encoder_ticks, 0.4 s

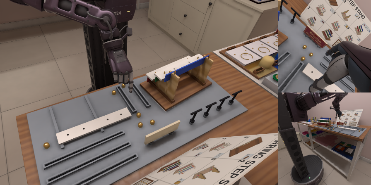R joints 119 54 -124 116 66 -57 69, 517 -198 957, -1 1 -100, 100 1 -1, 56, tips 13 -7 104, 12 86 105, 5 37 62, -8 34 55, -18 33 50. Torso joints 605. Base. Camera 938 -425 1399, -57 40 -72, 51 86 8
3407,2668,636,3363,2801,1405,2836,56,13,-7,104,12,86,105,5,37,62,-8,34,55,-18,33,50,605,0,0,2048

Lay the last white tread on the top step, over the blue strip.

3323,2792,644,3267,2783,1489,2668,56,13,-7,105,12,86,105,5,37,62,-8,34,56,-18,33,50,605,0,0,2048
